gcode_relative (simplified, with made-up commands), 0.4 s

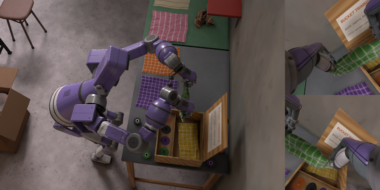R 599 -81 1053, 0 0 -100, 100 0 0, 0, tips 15 32 124, 21 45 124, 4 45 124, -12 47 122. L 600 94 1052, 0 0 -100, -100 0 0, 0, tips 15 -41 123, 20 -53 125, 4 -53 124, -12 -49 121. Base. Camera 481 -859 2583, -7 49 -87, 99 14 -1

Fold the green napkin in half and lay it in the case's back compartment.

T1 G91 G1 X-1.4 Y-67.2 Z0.0
T2 G91 G1 X-2.2 Y-67.0 Z0.0
